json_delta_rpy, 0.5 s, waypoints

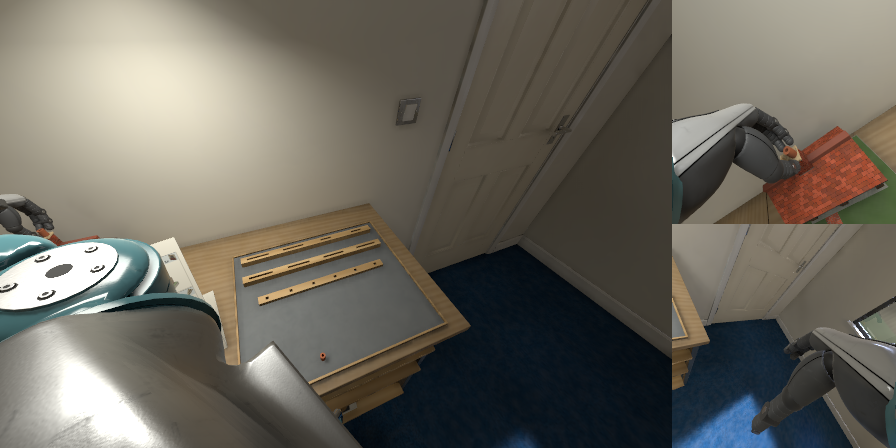R 429 -200 308, 0 0 -100, 100 0 0, 96, tips 15 -12 123, 21 106 124, 4 106 125. L -85 860 233, 4 5 -100, -36 -93 -6, 24, tips 15 -28 124, 24 -67 126, 6 -66 125. Base. Head 43 41. Camera 108 57 617, 55 51 -66, 68 -73 0

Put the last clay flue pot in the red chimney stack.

{"left": {"position": {"x": 5.6, "y": -4.7, "z": 36.1}, "rotation": {"roll": -0.2, "pitch": -0.1, "yaw": -3.0}, "thumb": {"thumb_x": 0.0, "thumb_y": 0.3, "thumb_z": 0.0}, "index": {"index_x": -0.2, "index_y": 0.2, "index_z": 0.2}, "middle": {"middle_x": 0.0, "middle_y": 0.2, "middle_z": 0.0}}, "base": {"forward": -0.2, "left": 0.1, "turn_left": 0.0}, "head": {"pan": -0.1, "tilt": 0.0}}
